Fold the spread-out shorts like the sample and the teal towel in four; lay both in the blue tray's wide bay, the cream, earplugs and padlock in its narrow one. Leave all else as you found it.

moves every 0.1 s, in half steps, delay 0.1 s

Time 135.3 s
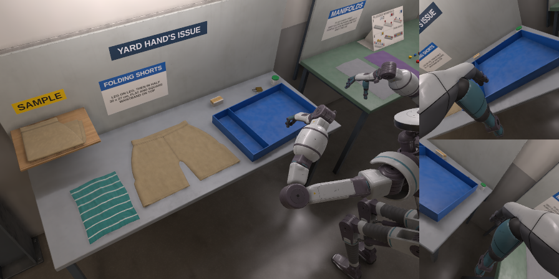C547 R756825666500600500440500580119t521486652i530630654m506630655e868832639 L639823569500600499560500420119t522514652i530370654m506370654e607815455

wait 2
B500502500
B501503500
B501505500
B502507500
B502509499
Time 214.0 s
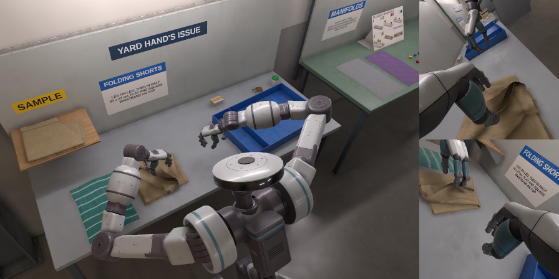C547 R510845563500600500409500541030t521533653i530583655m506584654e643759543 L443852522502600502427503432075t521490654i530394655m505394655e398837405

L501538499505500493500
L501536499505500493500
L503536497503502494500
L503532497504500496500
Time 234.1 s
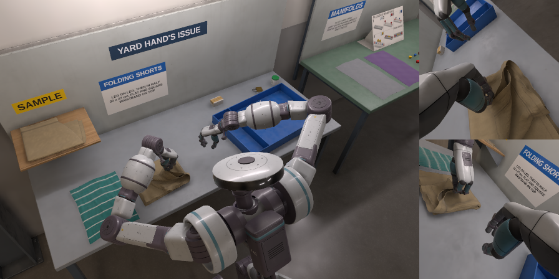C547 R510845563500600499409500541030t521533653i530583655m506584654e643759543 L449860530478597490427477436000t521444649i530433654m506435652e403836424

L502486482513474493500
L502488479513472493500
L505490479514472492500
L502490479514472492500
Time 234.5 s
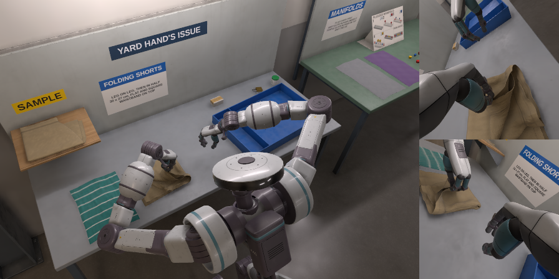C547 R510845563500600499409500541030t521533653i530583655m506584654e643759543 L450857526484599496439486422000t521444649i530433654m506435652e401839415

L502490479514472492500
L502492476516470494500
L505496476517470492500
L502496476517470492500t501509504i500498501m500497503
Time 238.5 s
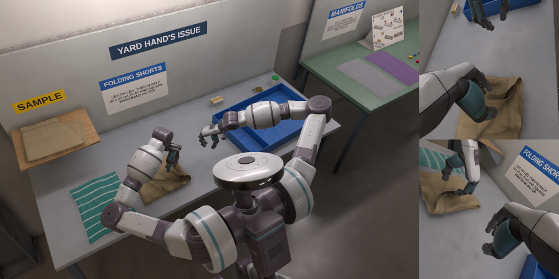C547 R510845563500600500409500541030t521533653i530583655m506584654e643759543 L455853527485590459469456416047t522476653i530408654m506408654e403827434

L500516503t500505500i500495500m500495500
L500518500t500501500i500499500m500499500
L499518499t500504500i500496500m500496500
L500520497t500507500i500494500m500494500
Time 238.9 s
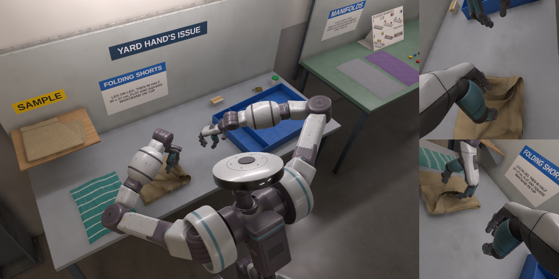C547 R510845563500600500409500541030t521533653i530583655m506584654e643759543 L455856527485590459469456416054t521479653i530404654m505404655e404828434

L499520496t500510500i500490500m500490500
L497520494t500511500i500489500m500489500
L496512493t500511500i500489500m500489500
L495506488t500510500i500490500m500490500
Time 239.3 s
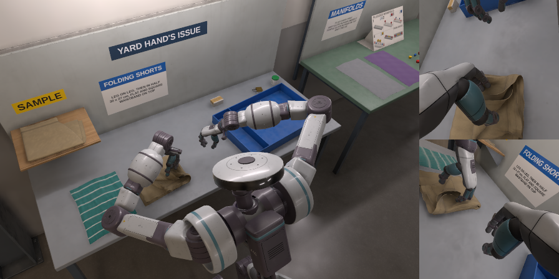C547 R510845563500600500409500541030t521533653i530583655m506584654e643759543 L455860527485590459469456416076t521490653i530393655m505393655e404830432

L493500487
L492500486
L492498486
L494500484
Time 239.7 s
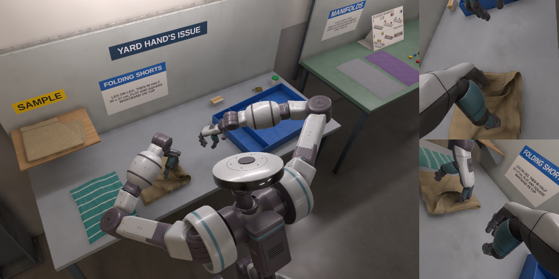C547 R510845563500600500409500541030t521533653i530583655m506584654e643759543 L454860524485590459469456415092t521498653i530385655m505385655e403831430

L494500481
L492500480
L491500478
L492500480
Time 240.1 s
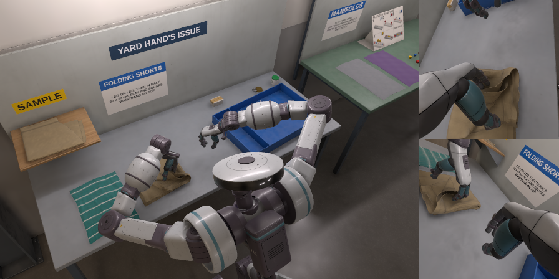C547 R510845563500600499409500541030t521533653i530583655m506584654e643759543 L452860520485590459469457415092t521498653i530385655m505385655e401831426

L491500478
L491498478
L490500477
L491500476
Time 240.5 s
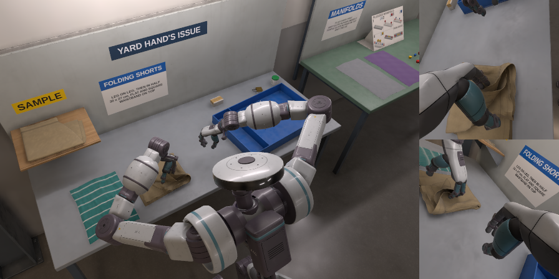C547 R510845563500600499409500541030t521533653i530583655m506584654e643759543 L451860516485590459469457415092t521498653i530385655m505385655e400831422

L491500476
L493500474
L493500474
L493500474
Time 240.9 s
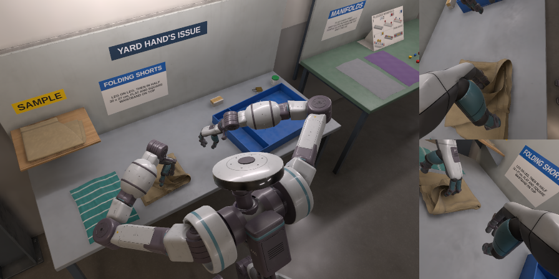C547 R510845563500600499409500541030t521533653i530583655m506584654e643759543 L449860511485590459469457415092t521498653i530385655m505385655e398831417

L493500474
L493500474
L493500474
L494500476
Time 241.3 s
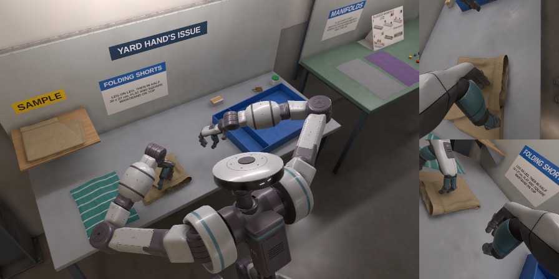C547 R510845563500600499409500541030t521533653i530583655m506584654e643759543 L447860506485590459469457415092t521498653i530385655m505385655e396831412

hold
L497500494
hold
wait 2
R499496496500504500500t501499500i500501500m500501500 L500494497501498499500i500501500m500501500
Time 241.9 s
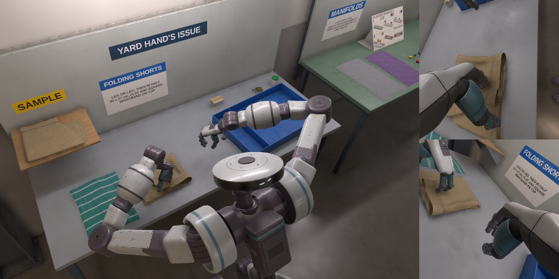C547 R510845563500600500409500541030t521533653i530583655m506584654e643759543 L447860503485590459469456416092t521498653i530385655m505385655e395830409

R496494493500506500500t501498500i500502500 L497486494503496500500t500499500
R495492488500508500500 L496482493504494502500
R495490488500510500500t500498500m500502500 L496480493506494500500i500502500m500501500e489486488
R495490488500512500500 L498478491506492500500
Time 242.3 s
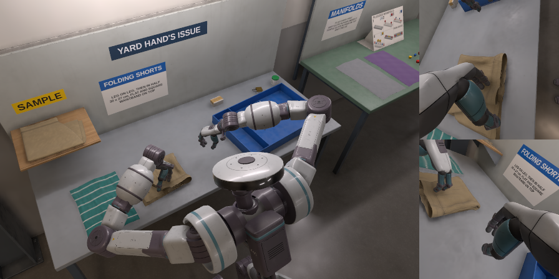C547 R509844561500600499411500545033t522531653i530585655m506584654e643759543 L447857502486591461472458414091t521498653i530386655m505386655e394830407

R493490487500512500500t500498500i500501500 L496476493506492500500t500498500i500502500m500502500
R492488486500514500500 L497474494507492502500
R492488486500514500500t500498500i500502500m500502500 L499474496507490502500t500497500i500502500
R491486484500514500500 L500472497508484500500
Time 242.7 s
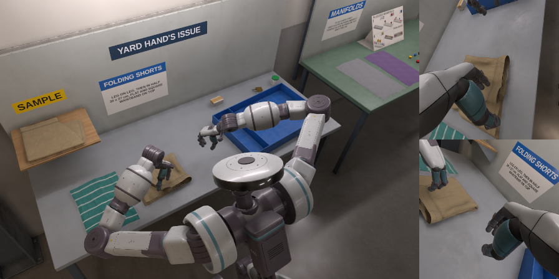C547 R508841559500600499415500553036t521530653i530586655m506586654e642758544 L446853501487592464477462410088t521496653i530388654m505388655e392827405

R491486481500514500500t500498500i500502500 L499472499511478500500t500493501i500505501m500502500
R491486481501516499500 L497472500514474501500t500497500i500502500m500501500
R492486483501516499500t500498500i500502500m500502500e483484505 L499472501514472501500t500496500i500504500m500505500
R491486481500516500500 L498470504514470501500t500498500i500503500m500505500
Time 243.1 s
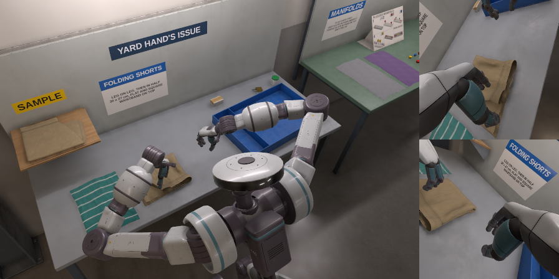C547 R506839555500600500421500562040t521528653i530588655m506588654e640757545 L446847501492595470491470405080t521491653i530392655m505389655e392826402

R491486481500516500500t500498500i500502500 L500470506514470501500t500496500i500505500m500505500
R492488483500518500500m500501500 L500472508514470501500m500505500
R491486484500516500500t500498500i500502500m500502500 L501472510514472501500t500495500m500501500
R491486484500516500500 L500474511514472501500t500499500m500501500
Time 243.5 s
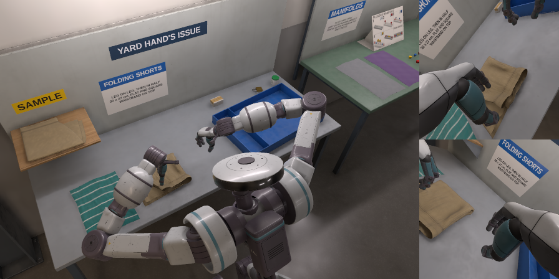C547 R505836552499600500429500570044t521526653i530590655m506590654e636755546 L446841503497598479512479403071t521488653i530397655m505395655e391826401

R491486481501516499500t500498500i500502500 L502474511514472501500t500497500i500504500m500504500
R492488483501516499500m500501500 L501476513513472502500t500496500i500505500m500505500
R492488483500514500500t500498500m500502500 L502476514513474502500i500505500m500505500
R492488486500512500500i500501500 L502478517511476500500t500500501i500501500m500501500
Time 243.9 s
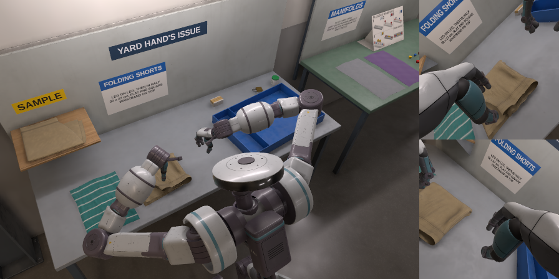C547 R503833548500600500437500578047t521524653i530592655m506592654e631753547 L446836506499599488530489405063t521484653i530401655m506399655e392826403

R493488487500512500500t501498500i500502500 L504480516511478500500t500494500i500504500m500503500
R493490487500512500500 L502482517510480502500t500499500i500502500m500502500
R493492487500512500500m500501500e476482503 L502482514510482502500t500496500i500504500m500505500
R495492488500510500500 L502484514508482500500t500497500i500503500m500502500
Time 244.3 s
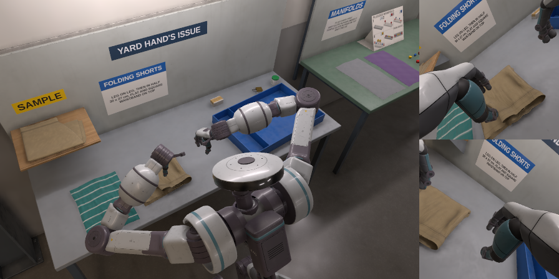C547 R502831546499600500444500583051t522523653i530594655m506593654e627751548 L447832509500600496544496411057t521481653i530404655m506402655e393827407

R495492491500508500500 L504486513508484500500t501488498i500508499m500504499
Lt500499500i500501500m500502500
R499498499 L501498504m500501500
hold
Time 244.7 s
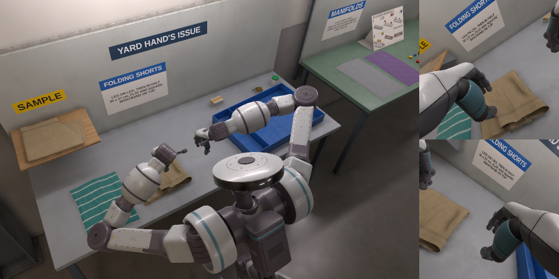C547 R501830544499600500448500585051t522522653i530594655m506594654e624748548 L447830512500600500552500415047t522475653i530409654m506406654e394827411

Li500498500
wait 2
B500503500
B500506500
B501509500
